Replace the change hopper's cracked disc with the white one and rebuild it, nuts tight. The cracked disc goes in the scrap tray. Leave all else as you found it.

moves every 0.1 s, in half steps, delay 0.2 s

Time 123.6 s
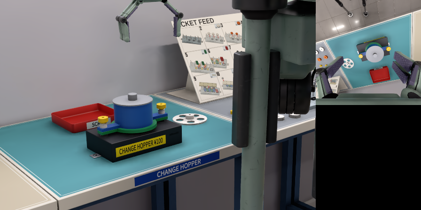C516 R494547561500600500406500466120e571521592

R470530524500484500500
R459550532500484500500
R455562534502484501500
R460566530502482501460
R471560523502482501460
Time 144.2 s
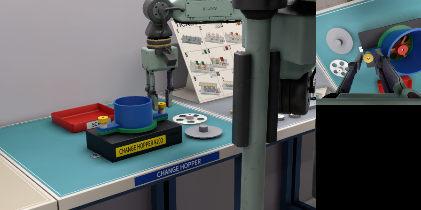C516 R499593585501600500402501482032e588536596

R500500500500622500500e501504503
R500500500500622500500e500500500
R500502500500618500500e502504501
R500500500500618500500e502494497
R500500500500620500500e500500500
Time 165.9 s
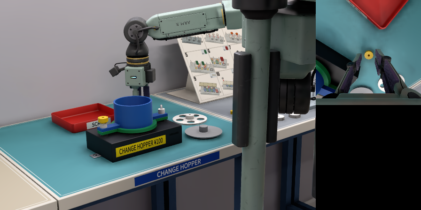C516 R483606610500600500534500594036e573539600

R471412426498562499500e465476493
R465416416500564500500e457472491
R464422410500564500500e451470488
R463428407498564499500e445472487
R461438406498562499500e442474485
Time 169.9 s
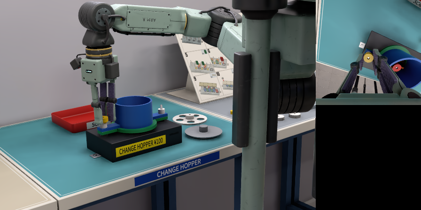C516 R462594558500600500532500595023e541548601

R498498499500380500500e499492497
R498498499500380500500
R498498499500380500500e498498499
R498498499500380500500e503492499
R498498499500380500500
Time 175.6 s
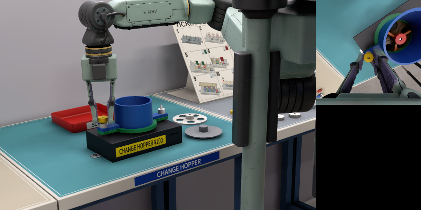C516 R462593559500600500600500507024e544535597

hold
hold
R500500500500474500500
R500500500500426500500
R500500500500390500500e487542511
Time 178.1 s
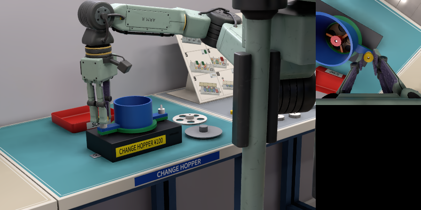C516 R462593559500600500476500403023e541547600

R500500500500454500500
hold
hold
hold
hold
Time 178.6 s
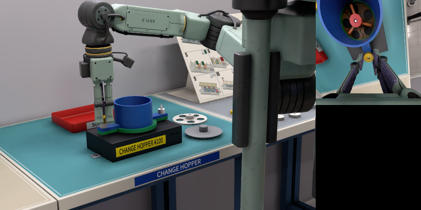C516 R462593559500600500530500405023e540550601

hold
R500502500
hold
hold
R500502500500500500510
R500502500500500500508
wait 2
R500500500500528500500
R500500500500574500500
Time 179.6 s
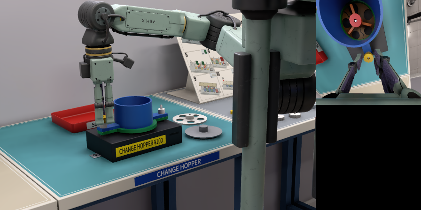C516 R462593559500600500530500405032e540550601

R500500500500608500500
R500500500500618500500
R500500500500618500500
R500498500499618502500
R500498500499620502500e511458488
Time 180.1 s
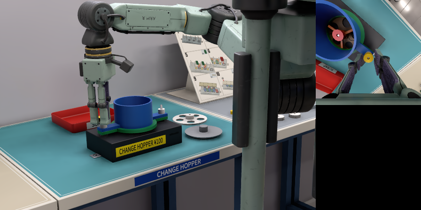C516 R462593559500600500452500412032e542542599

R501500498500622500500e508474493
R500500500500622500500e502490497
R500500500500618500500e501506503
R502500501500620500500e502502501
R500500500499620502500e501506503
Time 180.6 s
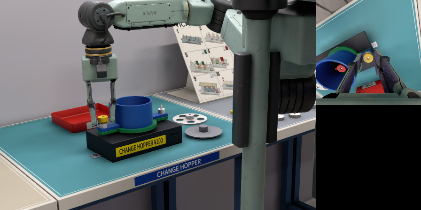C516 R462593559500600500400500506032e543537598

R500500500499622502500e502500501
R500500500500622500500e501494498
R500500500500620500500e498500499
R500500500500620500500e500500500
R500500500500620500500e500500500
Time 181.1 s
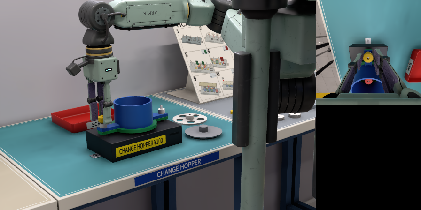C516 R462593559500600500462500593032e544537598

R500500500500620500500e500500500
R500500500500620500500e499504502
R500500500500618500500e502490497
R500500500500620500500e500500500
R500500500500618500500e500500500
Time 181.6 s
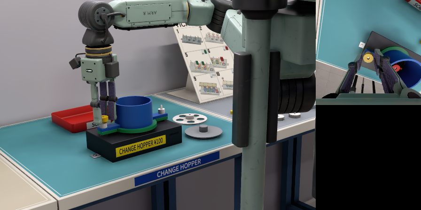C516 R462593559500600500567500574032e544536598

R500500500500594500468e500500500
R500500500500548500500
hold
hold
hold
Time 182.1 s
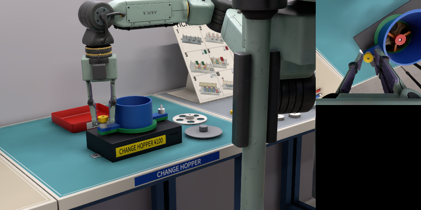C516 R462593559500600500600500507025e544537598

hold
hold
hold
R500500500500474500500
R500500500500426500500
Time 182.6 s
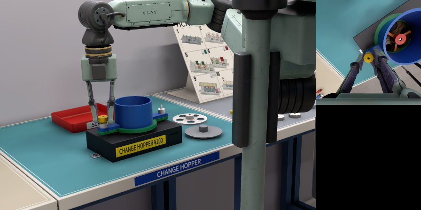C516 R462593559500600500600500507023e544537598

R500500500500392500500
R500500500500382500500e489546512
R500500500500378500500
R500500500500380500500
R500500500500382500500e502502501
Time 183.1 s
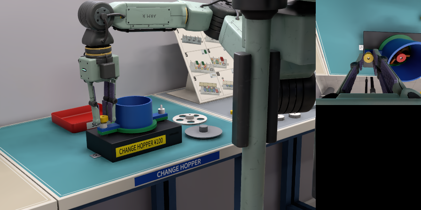C516 R462593559500600500563500577023e541546600

R500500500500380500500
R502500501500382500500e502500501
R500500500500382500500e503494499
R499500502500382500500
R499500502500382500500e503494499
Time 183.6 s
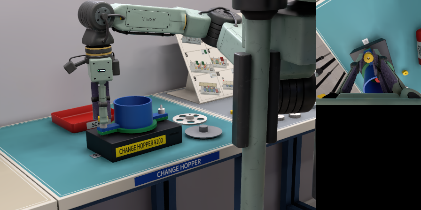C516 R462593558500600500457500590023e541547600

R499500502500382500500
R499500502500380500500e499506502
R499500502500380500500e503494499
R499500502500378500500
R499500502500382500500e501494498
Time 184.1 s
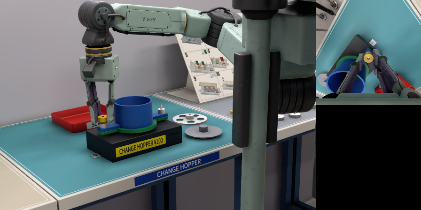C516 R462593559500600500400500501023e541547600

R499500502500378500500
R500500500500382500500e497506501
R500500500500380500500e501492498
R500500500500378500500
R500500500500378500500
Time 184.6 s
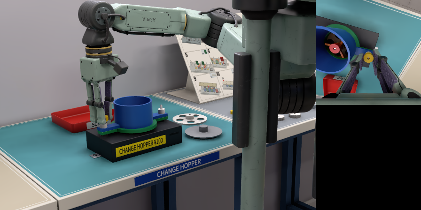C516 R462593559500600500455500411023e541547600

R500500500500406500500
R500500500502456501500
hold
R500500500500500500500
hold
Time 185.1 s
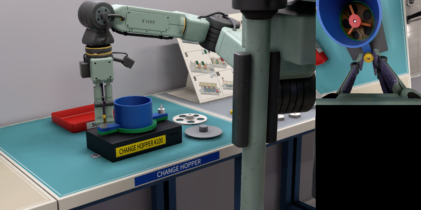C516 R462593559500600500530500405023e540551601

hold
R500500500500500500510
R500500500500500500508
hold
hold
R500500500500528500500
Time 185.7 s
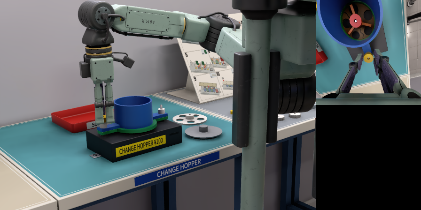C516 R462593559500600500530500405031e540551601

R500500500500576500500
R500500500500606500500
R500500500500616500500
R500500500500620500500e512456491
R500500500500618500500
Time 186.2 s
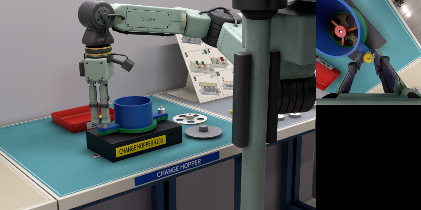C516 R462593559500600500461500408031e541546600

R500498500500618500500
R500498500499622502500e508474493
R500500500499620502500e501496498
R500500500500618500500
R500500500500620500500e500500500
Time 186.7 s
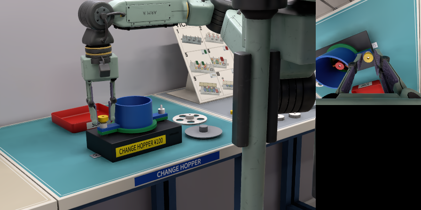C516 R462593559500600500400500495031e544537598

R500500500500618500500e502502501
R500502500500618500500e501506503
R500500500500618500500e502500501
R500498500500620500500e498510503
R500500500500618500500
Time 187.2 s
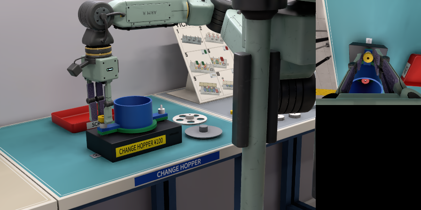C516 R462593559500600500453500588031e544537598

R500500500500618500500e500498500
R500498500502618501500e503496499
R500500500500618500500e499506502
R500500500500618500500e502500501
R500500500500620500500e499506502
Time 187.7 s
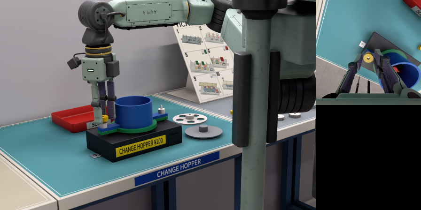C516 R462593559500600500558500581031e544537598

R500500500500622500500e503496499
R500502500500594500468
R500500500500546500500
hold
hold
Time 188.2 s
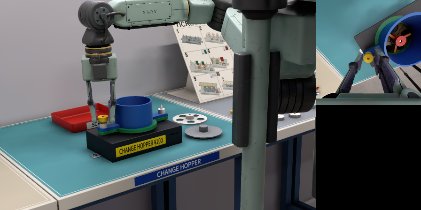C516 R462593559500600500600500507025e544535597

hold
hold
hold
hold
R502500501500472500500
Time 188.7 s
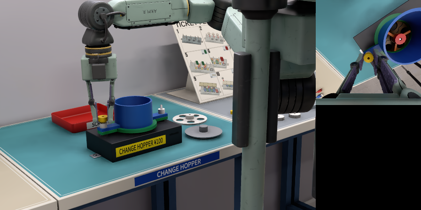C516 R462593559500600500600500507024e544535597

R500500500500426500500e494530510
R500500500500392500500
R500500500500380500500
R502500501500382500500
R502500501500380500500
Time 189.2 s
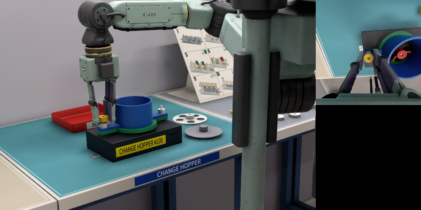C516 R462593559500600500572500570023e542542599

R500500500500380500500e495520504
R499500502500380500500e499506502
R499500502500382500500
R499500502500380500500e500500500
R499500502500380500500e504496500
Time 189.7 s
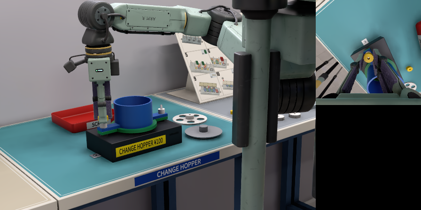C516 R462593558500600500468500595023e541548601

R499500502500380500500e500500500
R499500502500382500500e500500500
R499500502500380500500
R499500502500380500500e501494498
R499500502500378500500
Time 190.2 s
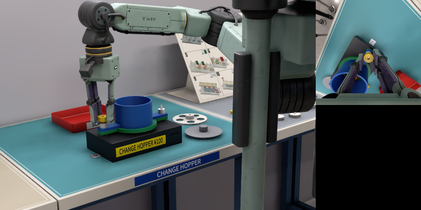C516 R462593559500600500401500513023e541548601

R500500500500382500500e497506501
R500500500500380500500e501492498
R498500499500378500500
R500500500500380500500e499492497
R500500500500380500500e501492498
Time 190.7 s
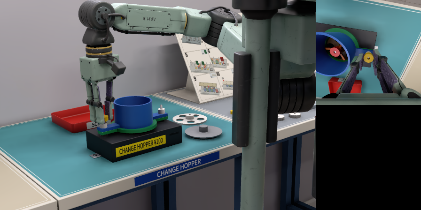C516 R462593559500600500446500416023e541548601

R500500500502380501500
R500500500500408500500
R500500500500454500500
hold
hold
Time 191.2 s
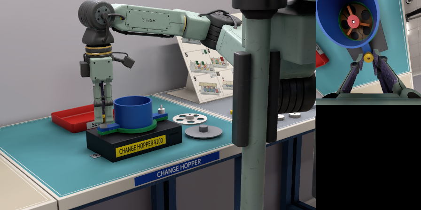C516 R462593559500600499528500404023e540550601

R500500500501500498510
R500500500501500498508
hold
hold
R500500500500508500500
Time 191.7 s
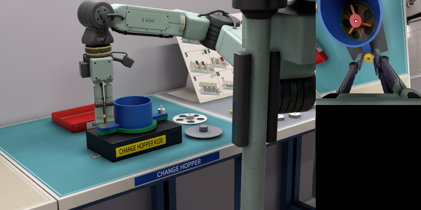C516 R462593559500600500530500405031e540550601

R500500500502550501500
R500500500502596501500
R500498500499614502500
R500500500499618502500
R500500500500618500500
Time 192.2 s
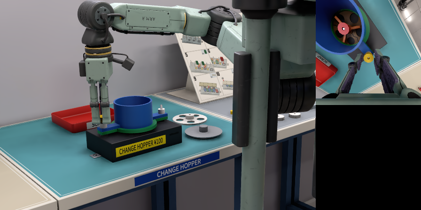C516 R462593559500600500472500404032e541545600

R501500498500620500500
R500500500499620502500
R500500500499620502500e505486496
R500500500500618500500e501496498
R500500500500620500500e499506502
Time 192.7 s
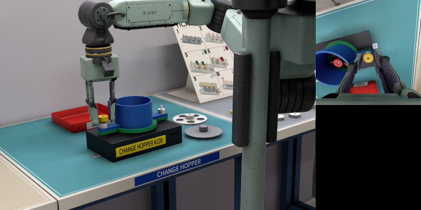C516 R462593559500600500401500483032e544537598

R500498500500622500500e502500501
R500500500499620502500e501506503
R500500500499622502500e503498499
R500500500500620500500e499506502
R500500500500620500500
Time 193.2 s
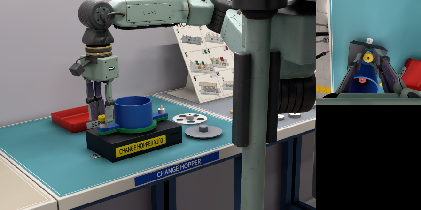C516 R462593559500600500442500582032e544537598

R500500500500620500500e500500500
R500500500500622500500e500498500
R500500500500622500500e498508503
R500500500500618500500e500500500
R500500500500620500500e499506502
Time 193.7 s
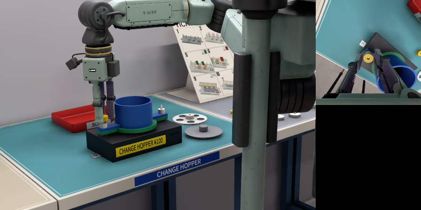C516 R462593559500600500549500587032e543537598

R500500500500618500500e503496499
R500500500500620500500e503496499
R500500500500620500500e503496499
R500500500500612500468
R500500500500570500500
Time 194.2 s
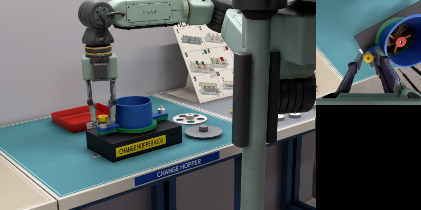C516 R462593559500600500600500494032e544537598

R500500500502524501500
R500500500500504500500
hold
hold
hold
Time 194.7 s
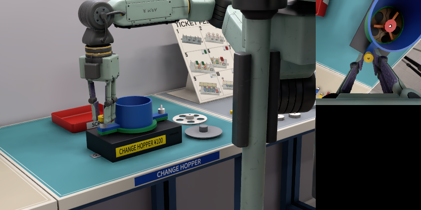C516 R462593559500600500593500463024e544534597

hold
hold
hold
R500500500500450500500e495526509
R500500500500400500500
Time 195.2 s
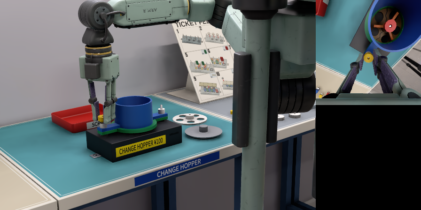C516 R462593559500600500593500463023e544534597

R500500500500382500500
R500500500500382500500
R500498500500380500500
R500498500500382500500e486540508
R500498500500378500500e495516504
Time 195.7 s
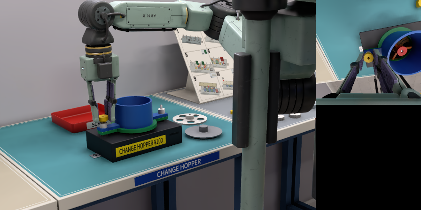C516 R462593559500600500579500561023e542544600

R500498500500382500500e500498500
R500498500500382500500
R500498500500382500500e501496498
R500498500500380500500
R500498500502378501500e503494499
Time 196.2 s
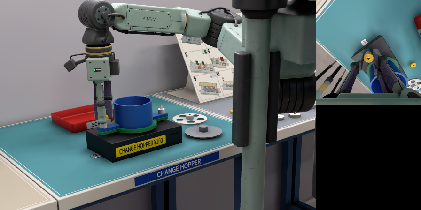C516 R462593559500600500480500598023e541547600

R499496502502380501500e503492499
R499496502500380500500
R500496500502382501500e497498498
R500496500502382501500e501492498
R500496500500380500500e502486497
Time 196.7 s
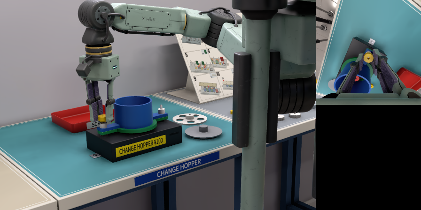C516 R462593559500600500403500523023e541547601

R500496500500380500500e503494499
R500496500500380500500
R500496500500380500500e498498499
R500494500500382500500
R500494500500382500500e498498499
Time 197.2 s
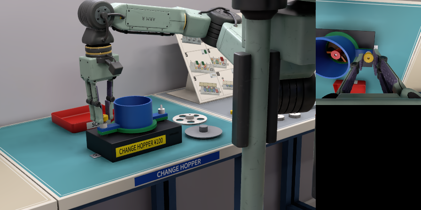C516 R462593559500600500437500422023e541547600

R500494500500382500500e501492498
R500498500500388500500
R500502500500430500500
R500502500500474500500
hold
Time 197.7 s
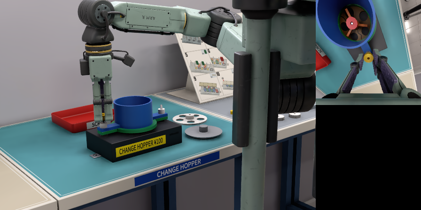C516 R462592559500600500528500404023e540548601

hold
R500488500
R500476500500504500500
R496470500500526500500
R492472498500554500500
